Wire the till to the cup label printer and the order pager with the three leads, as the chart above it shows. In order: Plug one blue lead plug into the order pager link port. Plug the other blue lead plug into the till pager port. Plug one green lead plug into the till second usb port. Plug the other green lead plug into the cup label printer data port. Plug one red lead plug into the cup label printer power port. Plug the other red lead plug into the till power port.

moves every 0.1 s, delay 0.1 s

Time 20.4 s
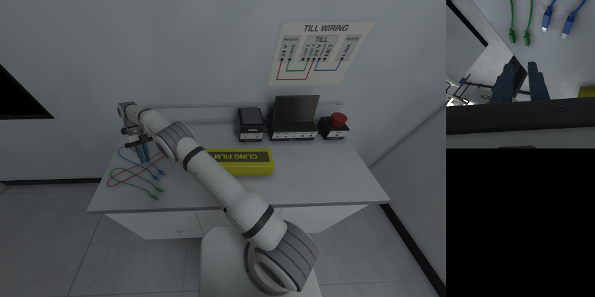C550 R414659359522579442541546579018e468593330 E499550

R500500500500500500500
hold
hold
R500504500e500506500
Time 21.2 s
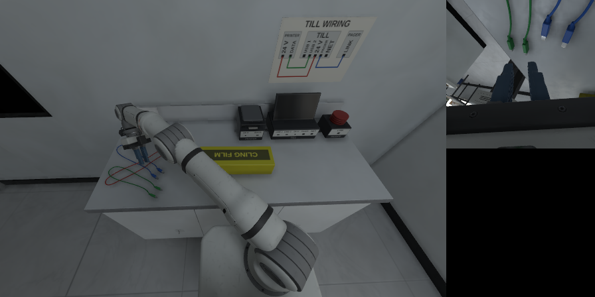C550 R413659358522579443541546579018e467593330 E499550

R500528500e499526501
R500524500e499524500
R500519500e500521500
R500512500e500517500
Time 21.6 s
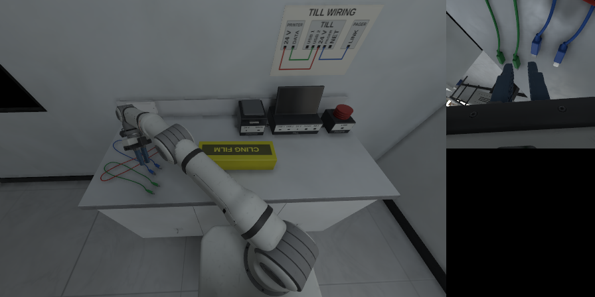C550 R413661358522579443541546579018e467594330 E499550

R500505500
hold
hold
hold
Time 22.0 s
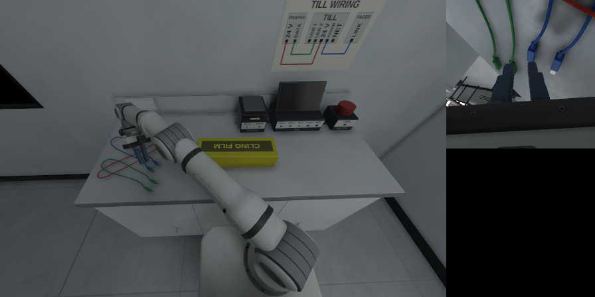C550 R413659358522579443541546579018e467593330 E499550

hold
R506506499500500499500
R511512500
R511514500
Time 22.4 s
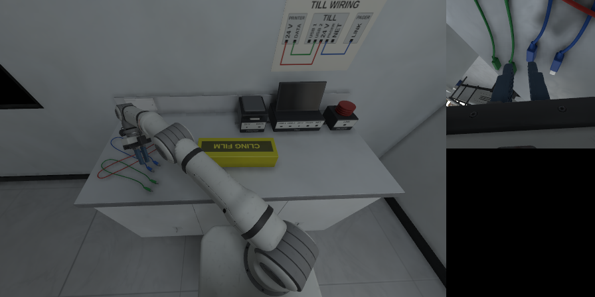C550 R414660358523579443541545579018e467593330 E499550

R507513500
R503511500
R501510500
R501509500
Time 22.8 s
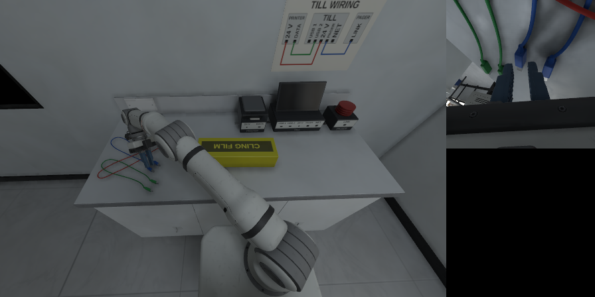C550 R417666358523579443541546579018e468592331 E499550

R500507500
R499505498
R498504496
R497504495
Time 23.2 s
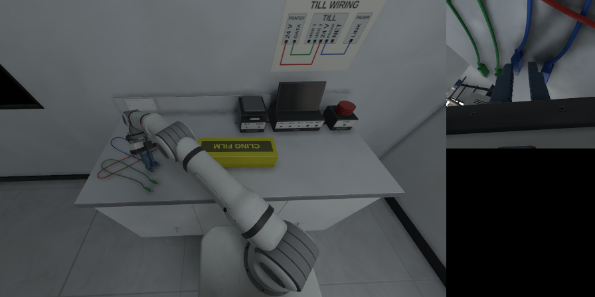C550 R417668358523579442541546579019e468593331 E499550

R497504494
R498504495
R499504496501500499500
R499503497506498497500
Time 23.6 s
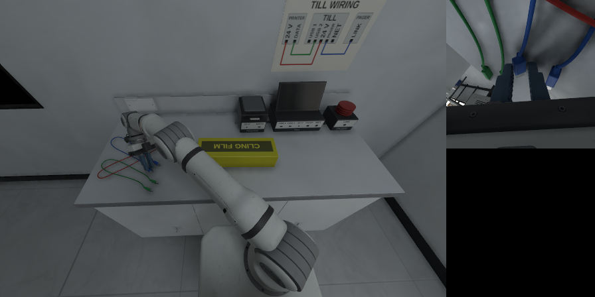C550 R416668356523579442541546579018e467592330 E499550

R499503497511495494500
R500504497514494493500
R500504499513495494500
R500503499508497497500
